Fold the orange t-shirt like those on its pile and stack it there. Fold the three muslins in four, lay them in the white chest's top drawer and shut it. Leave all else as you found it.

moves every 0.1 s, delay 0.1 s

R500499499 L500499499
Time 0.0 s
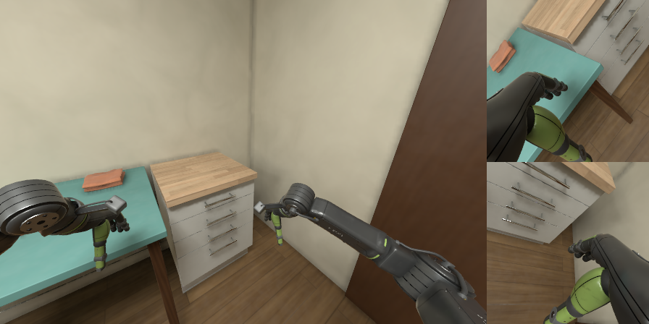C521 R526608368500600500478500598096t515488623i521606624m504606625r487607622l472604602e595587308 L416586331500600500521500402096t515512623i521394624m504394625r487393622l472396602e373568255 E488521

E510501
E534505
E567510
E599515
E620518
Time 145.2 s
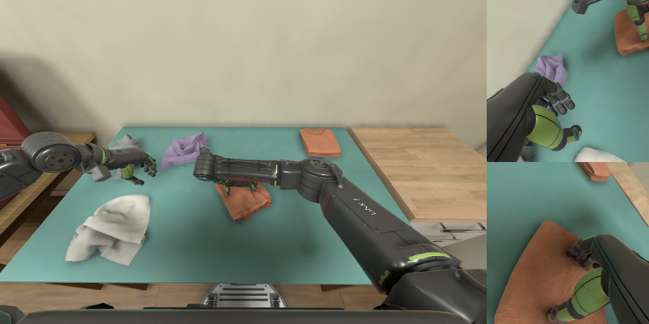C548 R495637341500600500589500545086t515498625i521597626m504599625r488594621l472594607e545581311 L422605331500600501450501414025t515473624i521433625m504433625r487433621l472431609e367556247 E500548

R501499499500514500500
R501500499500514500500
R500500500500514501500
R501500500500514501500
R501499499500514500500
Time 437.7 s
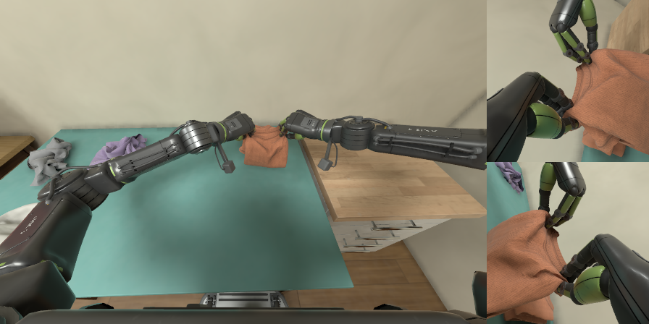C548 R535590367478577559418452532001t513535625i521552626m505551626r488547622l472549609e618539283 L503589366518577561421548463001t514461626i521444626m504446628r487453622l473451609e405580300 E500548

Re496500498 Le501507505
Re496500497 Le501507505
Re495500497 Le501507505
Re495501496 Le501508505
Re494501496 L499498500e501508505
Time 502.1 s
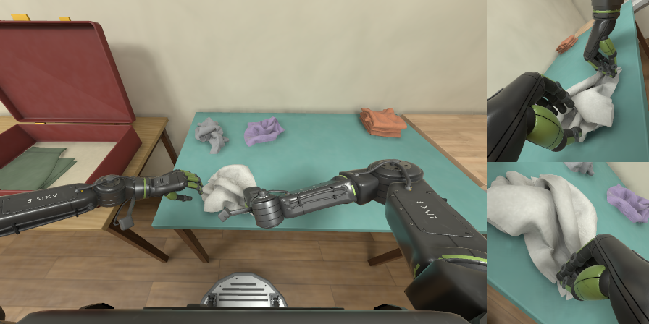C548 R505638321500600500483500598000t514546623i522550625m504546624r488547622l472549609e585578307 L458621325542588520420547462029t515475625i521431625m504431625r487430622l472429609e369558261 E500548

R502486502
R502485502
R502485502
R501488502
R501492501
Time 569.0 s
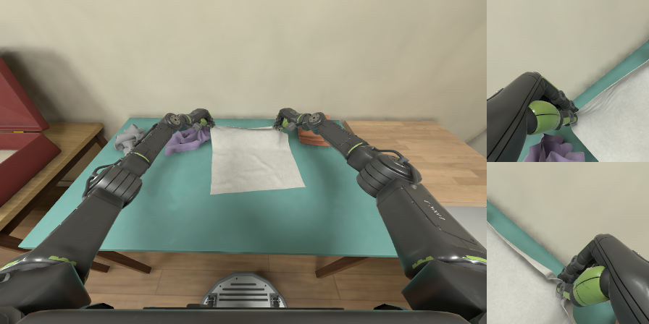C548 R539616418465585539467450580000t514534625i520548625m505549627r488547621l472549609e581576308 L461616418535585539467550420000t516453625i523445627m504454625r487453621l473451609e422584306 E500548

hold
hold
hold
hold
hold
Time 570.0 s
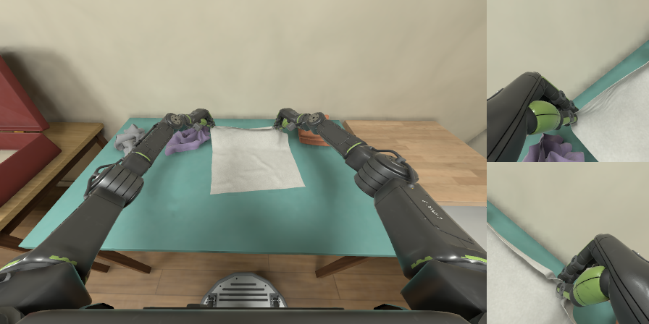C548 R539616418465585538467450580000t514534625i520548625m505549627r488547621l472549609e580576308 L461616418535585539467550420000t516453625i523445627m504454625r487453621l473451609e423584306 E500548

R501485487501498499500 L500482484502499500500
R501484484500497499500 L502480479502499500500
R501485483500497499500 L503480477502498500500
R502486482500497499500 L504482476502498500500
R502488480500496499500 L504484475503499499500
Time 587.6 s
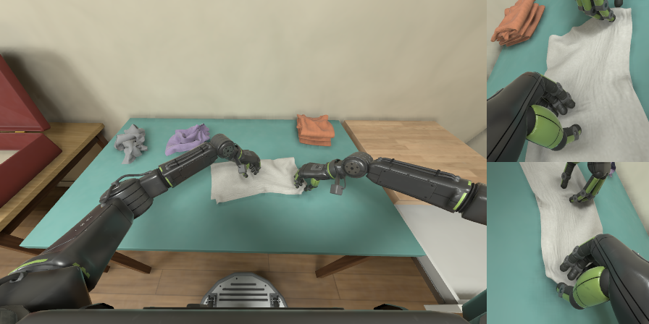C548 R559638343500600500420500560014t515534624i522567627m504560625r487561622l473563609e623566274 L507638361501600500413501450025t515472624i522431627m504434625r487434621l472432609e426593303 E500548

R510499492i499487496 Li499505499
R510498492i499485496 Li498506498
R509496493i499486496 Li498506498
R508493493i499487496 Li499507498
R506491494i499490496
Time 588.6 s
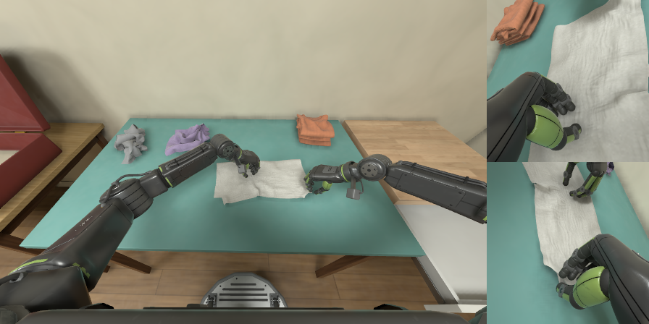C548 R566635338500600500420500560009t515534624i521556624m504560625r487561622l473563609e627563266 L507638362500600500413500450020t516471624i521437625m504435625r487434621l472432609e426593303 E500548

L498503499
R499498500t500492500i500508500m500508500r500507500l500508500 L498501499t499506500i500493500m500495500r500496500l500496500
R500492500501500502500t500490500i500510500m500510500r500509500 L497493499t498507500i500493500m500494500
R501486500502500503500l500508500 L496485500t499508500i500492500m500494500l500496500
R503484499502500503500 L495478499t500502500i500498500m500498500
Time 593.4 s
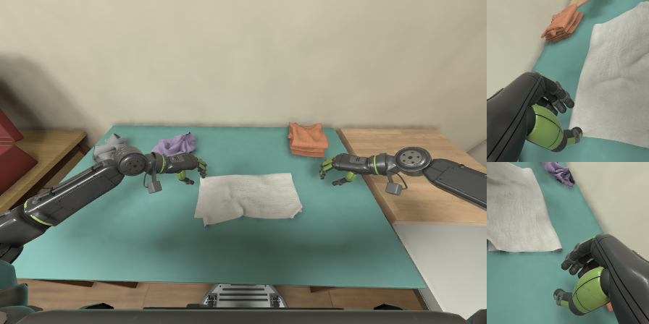C548 R577620341483598512420479556031t515524624i521569625m504570625r487570622l473572609e631560255 L457621342516598512420520444031t515476625i521431625m504430625r487430621l472428609e377583268 E500548

R499498499
R499499499500501500500t500498500i500503500m500502500r500503500l499503500 L500499500t500502500i500497500m500497500r500498500l500498500
R495498498499504499500 L504498501500502500500
R489497495499507498500m500502500 L507497502500505501500i500498500
R483496493499510498500l500501500 L510496503499507501500
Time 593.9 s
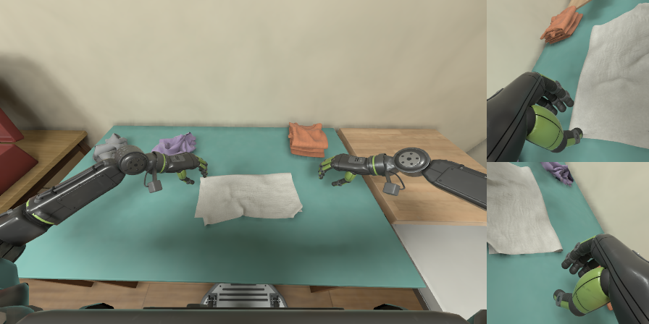C548 R576620340484598511421480559033t515523624i521571625m504571625r487572622l472574609e631560255 L458621342517598512419520445034t515478625i521429625m504428625r487428621l472427609e378583269 E500548

R480495492499512498500 L512496504499507501500
R479495492499514498500 L513496505499508501500
R479495492498514498500 L514496505499508501500
R479495492498514499500 L513497504500508501500
R479496493499514499500 L513497504500508502500
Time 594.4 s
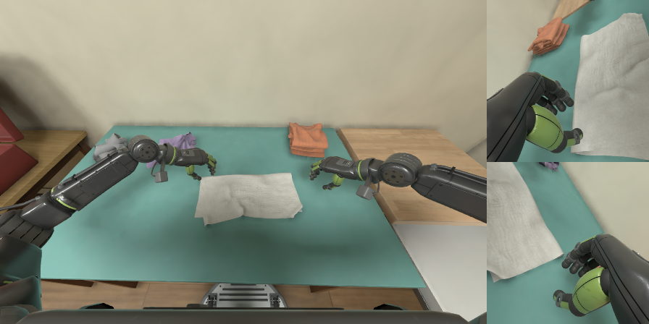C548 R565618336491599511438485577035t515522624i521572625m504572625r487573622l472575609e632558254 L465619345515599507411517458035t515478625i521428625m504428625r487428621l472426609e384586278 E500548

R480496493499514499500 L513497504499507502500
R480496493498514499500 L513497504499507501500
R480497494498514499500 L512497504500508501500
R481498494498514499500 L512498504500508501500
R481497494498515499500 L512498504500507501500
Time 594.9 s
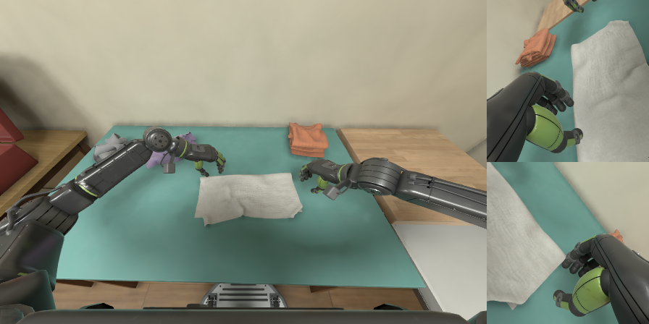C548 R555617333495599510460489591035t515522624i521572625m504572625r487573622l472575609e630561261 L472618348513599504405514472035t515478625i521428625m504428625r487428621l472426609e391587286 E500548

R481497494499514499500 L511498503500507501500
R481498493499514499500e487507528 L511498503500507501500
R481499493498514500500 L512499503500507501500
R482499495499514500500 L511499502500507501500
R482499494499513500500 L511499502500506501500
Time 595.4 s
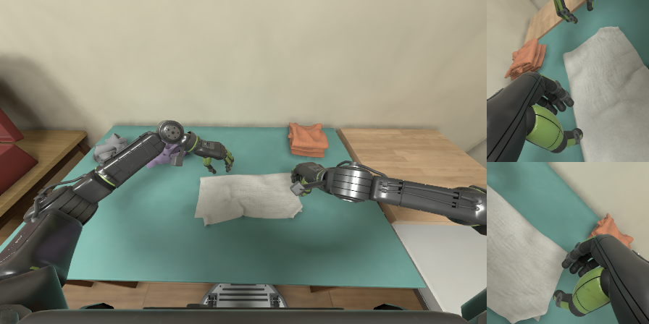C548 R546616330498600508484492598035t515522624i521572625m504572625r487573622l472575609e623566275 L478618350512599502402512484035t515478625i521428625m504428625r487428621l472426609e399587293 E500548

R482498495499514500500 L511499502500506501500
R482499495499514499500 L511498502500507501500
R482500495499515499500 L511499502499507501500
R481500495499516500500 L511500503499507501500
R480500495499517501500e465511527 L512500503500507501500
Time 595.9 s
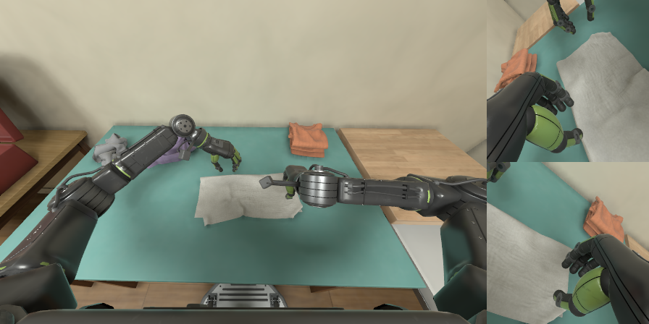C548 R535617327501600506514494599035t515522624i521572625m504572625r487573622l472575609e610573291 L485618351510600499400510498035t515478625i521428625m504428625r487428621l472426609e406586298 E500548

R480501494499517501500e464506526 L512500502500507501500
R480501494500517500500e463497527 L512500502500507501500
R480502494500518500500e462485528 L512501502500507502500
R479501495500518501500e461472528 L513501502499507502500
R480502496500518501500e461469524 L513502502499507501500
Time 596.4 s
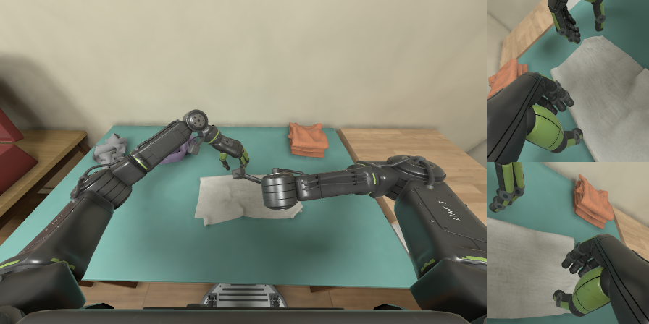C548 R524618324501600505546495589035t515522624i521572625m504572625r487573622l472575609e590573305 L492619353507600498401507511035t515478625i521428625m504428625r487428621l472426609e415585304 E500548

R482502496500518501500e462473518 L512502502500507501500
R482503495500518501500e464478514 L511502502500507501500
R483503495500517501500e468485510 L511503502499506501500
R484504496500516501500e471491507 L511503501499506501500
R485504496500514501500e473497504 L510503501500506501500
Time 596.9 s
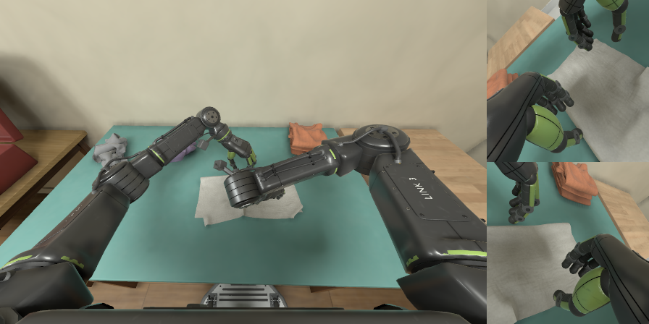C548 R514620322501600506573496568035t515522624i521572625m504572625r487573622l472575609e569560315 L498621355504600495403505524035t515478625i521428625m504428625r487428621l472426609e426583308 E500548

R486505496500513501500e478497503 L509504500500505501500
R488506496500512501500e480495502 L508504500500504501500
R490506497501510501500e481496501 L506506500500504501500
R492506497501508500500e486496501 L505505500500503501500
R494507498500506500500e488499500 L504506500500502500500
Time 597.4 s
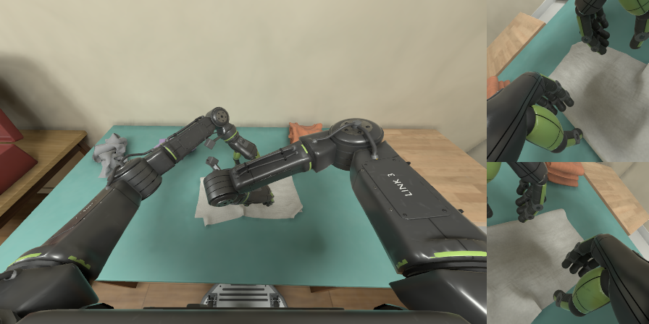C548 R508623321501600506587496550035t515522624i521572625m504572625r487573622l472575609e556558316 L502624355502600494406504533035t515478625i521428625m504428625r487428621l472426609e434582310 E500548

R496507499e492498500 L503507500500501500500
R498510498500501500500e493498500 L502510499
R500517498e494500500 L501517498
R500522499e494507499 L500521498
R500520499e496511499 L500520499
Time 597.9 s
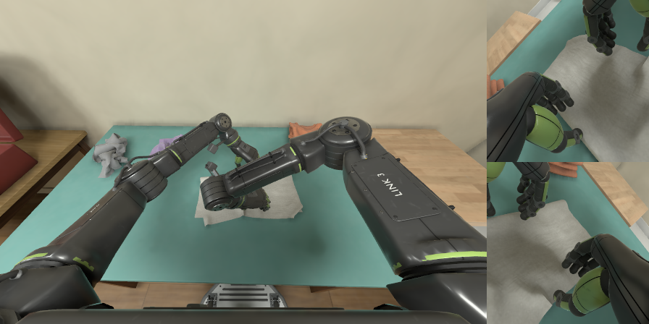C548 R506631320501600506589496546035t515522624i521572625m504572625r487573622l472575609e551557316 L503631356502600494406504534035t515478625i521428625m504428625r487428621l472426609e437584310 E500548

R501514499e498509499 L500514499
R501507499500500501500e501503500 L500507498
Re501500500
L500499499
hold
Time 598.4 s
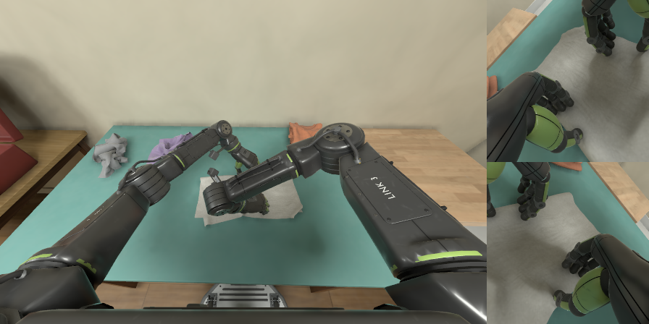C548 R506637320500600506589497546035t515522624i521572625m504572625r487573622l472575609e550561316 L503637356502600494406504534035t515478625i521428625m504428625r487428621l472426609e438586309 E500548

hold
hold
R501499499
L501498499
R501499499
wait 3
R501500500 L501500498500501500500
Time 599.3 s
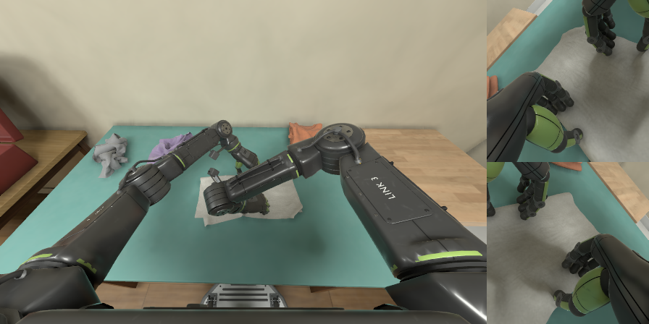C548 R506637320500600506589497546035t515522624i521572625m504572625r487573622l472575609e551561316 L504636356502600494406504534035t515478625i521428625m504428625r487428621l472426609e439586309 E500548

R502501501 L502501498
R502501501 L502502497
R502501501 L502502497
R502502501 L501501497
R502501500 L501501498
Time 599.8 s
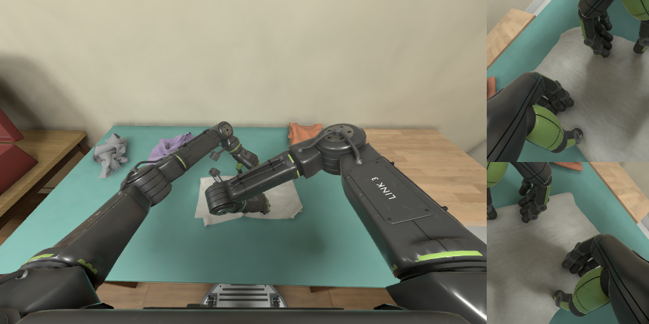C548 R507638321501600506589497546035t515522624i521572625m504572625r487573622l472575609e551561316 L504638355502600494406504534035t515478625i521428625m504428625r487428621l472426609e439586309 E500548

R501500500 L501501498
hold
R501499499500501500500
hold
R500499499 Lt500500499
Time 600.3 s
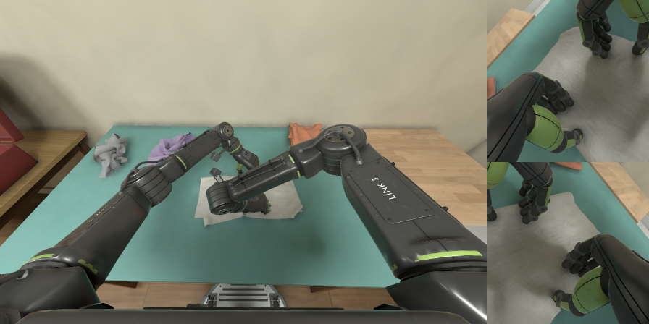C548 R508638322501600506589497545035t515522624i521572625m504572625r487573622l472575609e552562316 L505638355502600494406504534036t515479625i521428625m504428625r487428621l472426609e439587309 E500548

R500500499
R500501499 L500501499
R500502499
R500502499
R500502500 L500501499t500498500i500501500m500501500r500505500l500505500
R501502500t500499501 Lt501494499i500504499m500502499
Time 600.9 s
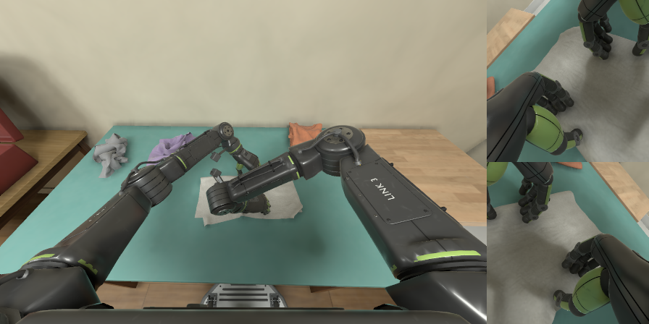C548 R507639322501600506589497545035t515522624i521572625m504572625r487573622l472575609e551562316 L505638355502600494406504534036t515479624i521428625m504428625r487428621l472426609e440587309 E500548

R501502499 Lt501490499i500505499m500503499
Rt501499501 Lr500502500
Lt500496500r500502500l500502500
Lt500500501m500502500r500503500l500503500
Rt501500500m500499500r500498500 Lt500503501i500500501
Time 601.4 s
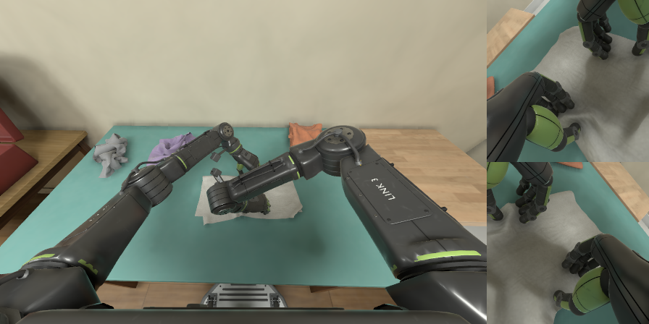C548 R507639322500600506589497545035t514522624i521572625m504572625r487573622l472575609e552562316 L505638355502600494406504534023t516470623i521433624m504430624r487434621l472432609e440587309 E500548

Rt501504500i500496500m500495500r500494500l500496500 L500501498t500497500i500503500m500503500r500502500
Lt500491498i500507499m500504500r500502500l501502500
R500501499t501504500i500496500m500495500r500494500l500495500 Lt501487496i500508498m500505499r500502500
Rt500504500i500496500m500495500r500494500l500495500 Lt501489497i500507499m500505500r500503500l500503500
R501502499t500504500i500496500m500495500r500494500l500495500 L500501499t501493498i500505499m500504500r500503500l500503500
Rt500504500i500496500m500495500r500494500l500494500 Lr500503500l500503500
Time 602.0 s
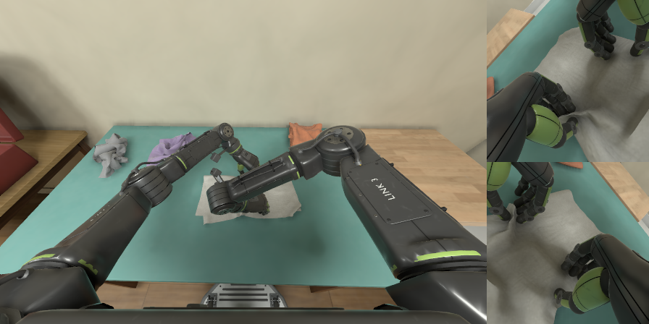C548 R507639322500600506589497545027t515525624i521568625m504566625r487565622l472569610e552562316 L505639355502600494406504535006t516460620i521440623m504437624r487438621l473435609e440587309 E500548

Rt500505500i500496500m500495500r500494500l500494500 Lt500497499i500504499m500503500r500503500l500503500
Rt500505500i500496500m500495500r500494500l500494500 L499502500t500497499
R501501499t500505500i500496500m500495500r500494500l500494500 Lr500502500l500502500
Rt500505500i500495500m500494500r500494500l500494500 Lt500496499i500503499m500502500r500502500l500502500
R501502499t500505500i500495500m500494500r500494500l500494500 L499501499i499504499
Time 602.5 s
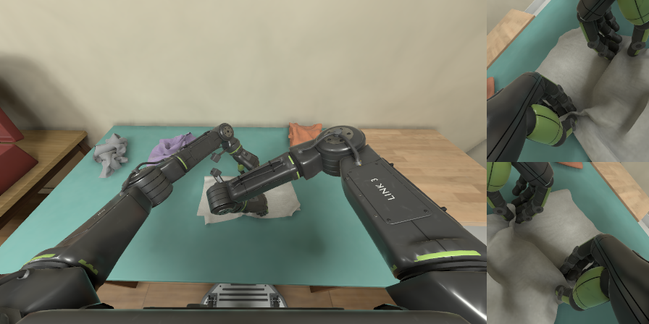C548 R507639322500600506589497545015t515530624i521561625m504559626r487556622l472560610e552562316 L505639355502600494406504535001t517458620i521443623m504440623r487442621l472440609e440587309 E500548

Rt500506500i500495500m500494500r500494499l500494500
Rt500506500i500495500m500494500r500495499l500494500 Lt500496499m500502500r500501500l500501500
Rt500506500i500495500m500494500l500494500 L499502500t500495499
Rt500507500i500495500m500494500 Li500505499m500502500r500501500l500501500
Rt500507499i500494499 Lm500503500r500501500l500501500
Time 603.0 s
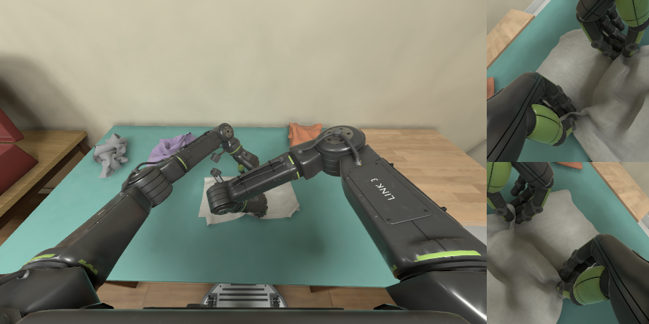C548 R507639322500600506589497545001t515536625i521554626m504551626r487548621l472551610e552562316 L505639355502600494406504535000t517457621i520443624m504441623r487444621l472442609e440587309 E500548

R500502498t500507499i500494499m500499499 Lt500494498l500501500
R500502498t500507498i499498499m500497498 Li500506498r500502500l500501500
Rt500514496i499495498m501495498 L499501499l500501500
Rt501520493i499491496m501493497 Lm501503500
Rt502523491i499491496m501492496 Lt500493498l500501500
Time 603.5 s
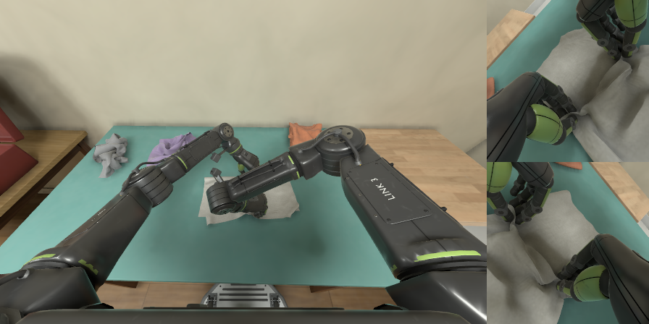C548 R507639322501600506589497545000t515537626i521550626m503550626r487547621l472549610e552562316 L505639355502600494406504535000t517457621i521443624m504442624r487445621l472443609e440587309 E500548

Rt502524491i499491496
L498502499500500501500i500507498
Rm501493497 Lm500503499r500501500l500501500
Lt500493497m500504499
Lt500492497
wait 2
Li499508498r500501500l501501500
L499501500
hold
L499502499t500491497m500504499
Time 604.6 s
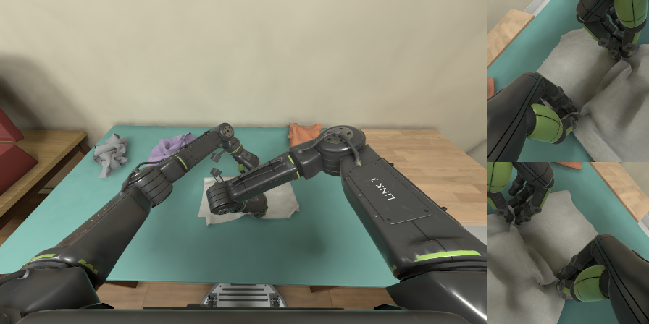C548 R507639322500600506589497545000t515538626i521550625m503548626r487547621l472549610e552562316 L505639355502600494406504535000t517458622i521444625m504443624r487447621l473445609e440587309 E500548

Lr500501500l500501500
L498502500
Lt500490496i499508497m500504499
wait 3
R500498498 L499498500
R500495498500499500500 L499495500500499501500
R500490498 L499490500i500509497
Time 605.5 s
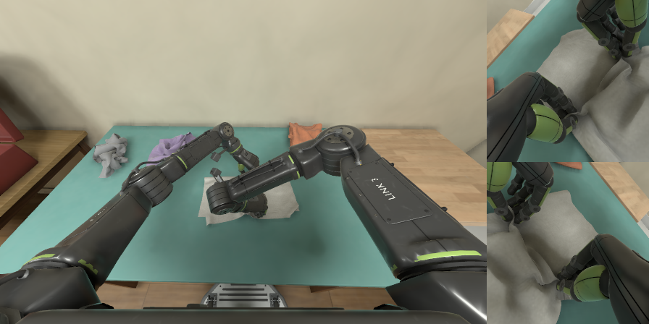C548 R507638322500600506589497545000t515538626i521550625m503547626r487547621l472549610e552562316 L505638355501600494406504535000t517458622i520444625m504444625r487448621l473446609e440587309 E500548

R500485498 L500485500500499500500r500501500l500501500
R500483498501499500500 L500483499500498500500t500489496m500504499
R500484498 L500484499
R501485498 L500485500499499501500
R501485498 L500485500499498501500i500510497
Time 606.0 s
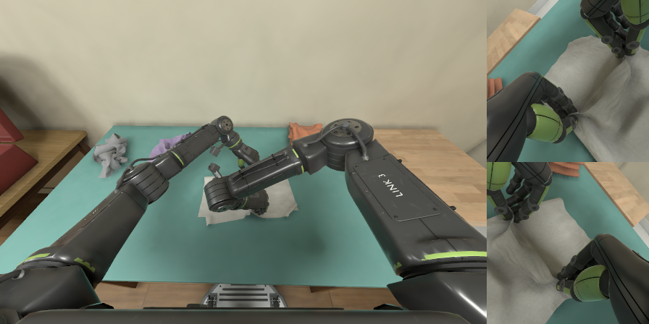C548 R507631321500600507588496546000t515538626i521550625m503547626r487547621l472549610e553558316 L505631355501600493405503532000t517458622i521444625m504445625r487449621l473447609e438585310 E500548

R500488499501499500500 L500488500m501504498r500501500l500501500
R500492499 L500491499
Lt500488495
Lm500505498
R500499499
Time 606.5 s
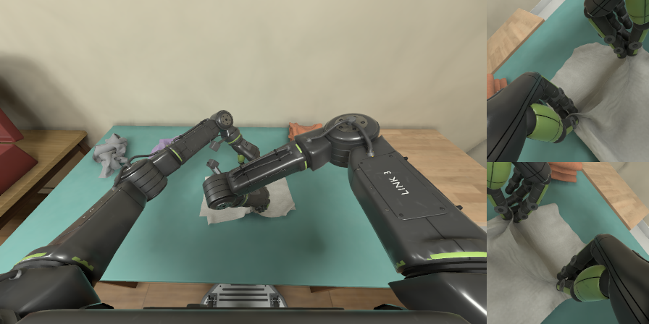C548 R507627321500600508588496547000t515538626i521550625m503547626r487547621l472549610e554555316 L505627355500600493405503531000t517458623i521445626m504446625r487450621l473448609e437583310 E500548

hold
Lt500487495
Li499510496
hold
hold
hold
hold
hold
hold
hold
hold
R501499499
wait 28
R500492499e500492501 L500492499
R501484499e500480500 L500484500
R501477499500499501500e501472499 L499476500500498500500
R502473499500498501500e501467497 L499472499500498499500
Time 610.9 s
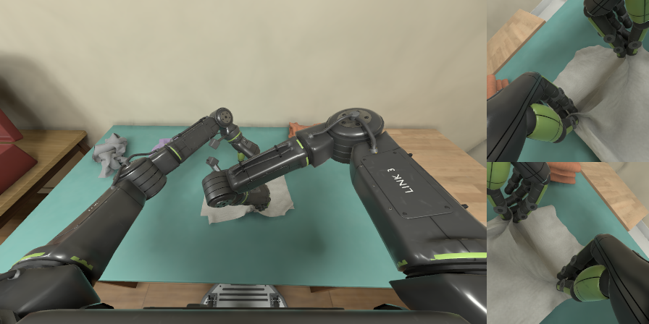C548 R508623321500600508588496547000t515538626i521550625m503547626r487547621l472549610e553551316 L505623355500600493405503531000t517458623i521445626m504446625r487450621l473448609e437581311 E500548

R503473499499497500500e503467496 L498472498500497499500
R503472499499496500500e507473496 L498471499500496500500
R504472500500494500500e509477495 L497472499499494500500
R505472501501492499500e510473493 L495473499499492499500
R507472502501489499500e512468490 L492472499500489499500
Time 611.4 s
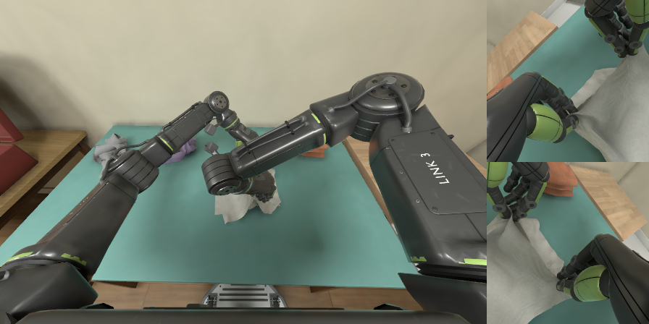C548 R509609321499600508584497553000t515538626i522550625m503547626r487547621l472549610e556535314 L503608355502600492403504524000t517458623i521445626m504446625r487450621l473448609e433576312 E500548

R507473502500487499500e516472490 L490472499500486499500
R507477503500486499500e519480491 L490476499500485499500
R507480504501485500500 L491481499500486499500
R507484505501486500500 L491484499500487499500
R507486505501487500500 L491486498500487499500
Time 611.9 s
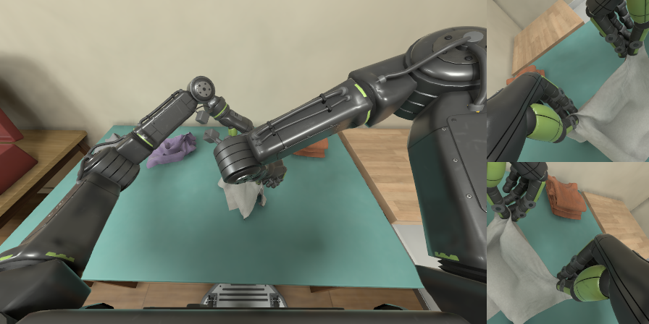C548 R513595323498600508569495572000t515538626i522550625m503547626r487547621l472549610e565522309 L499595355506600493400506499000t517458623i521445626m504446625r487450621l473448609e422573311 E500548

R506488505501487500500 L492488497499487500500
R506489506501487500500 L492489498499487500500e485495495
R506490506501487500500 L492489498500487499500
R506491507501487500500 L492491497500487499500
R506492507501487500500 L492492497500487499500
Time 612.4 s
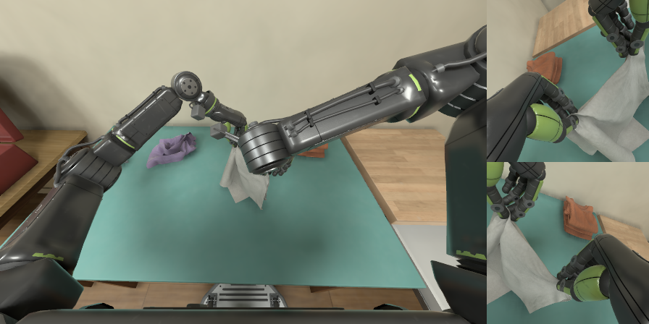C548 R516589327496600509548494587000t515538626i522550625m503547626r487547621l472549610e577519305 L494589354509599494404507474000t517458623i521445626m504446625r487450621l473448609e413572308 E500548

R506492508501487500500e523507493 L493492497500487499500
R505493508502488500500 L493492497500488499500
R503494508502488501500 L493493496500488499500r500501500
R502494509501487500500 L494494496500487499500
R502494509501487500500 L495495497500487500500
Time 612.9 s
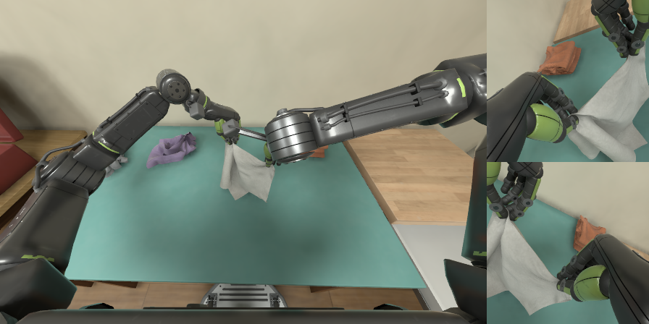C548 R518586332494599510526492596000t515538626i522550625m503547626r487547621l472549610e589521301 L490585353512599496413509452000t517458623i521445626m504446625r487450621l473448609e406571304 E500548

R502495509501487500500 L495495497501487500500
R502495509501487500500 L495495496501487499500
R501496510501487501500 L495495496501487499500
R501496510501487501500 L495495496501487500500
R501496510502487500500 L495496496501487500500
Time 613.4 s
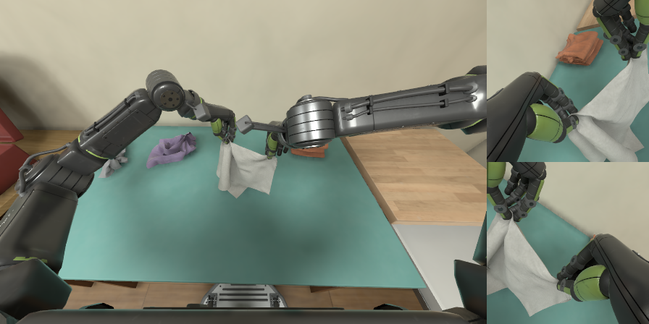C548 R519583338491599510501490600000t515538626i522550625m503547626r487547621l472549610e598524297 L487583352514599501428511431000t518458623i521445626m504446625r487451621l473448609e402570302 E500548

R501495511502488500500 L496496495501488499500
R501496512501488501500 L496496495501488499500e496496498
R501497512501487501500 L496496496501487500500
R501498512501487501500 L497497496501487500500
R501498512502488501500e506503496 L498498495501488500500
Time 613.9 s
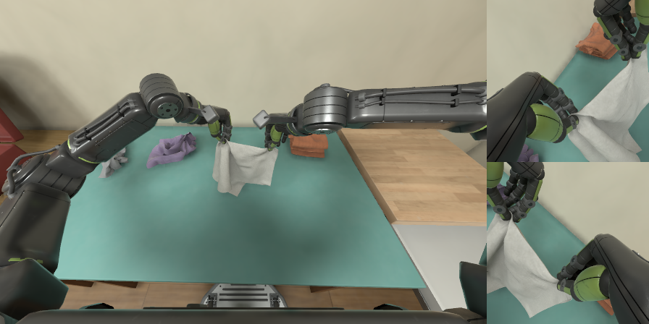C548 R519582344489599510476488596000t515539625i522550625m503548626r487547621l472549610e604528294 L484582351514599506447513416000t518458623i521445626m504446625r487451621l473448609e399569301 E500548

R500498509502490500500e504501497 L498498496500490500500
R500498506501493500500 L498498497500493500500
hold
hold
hold
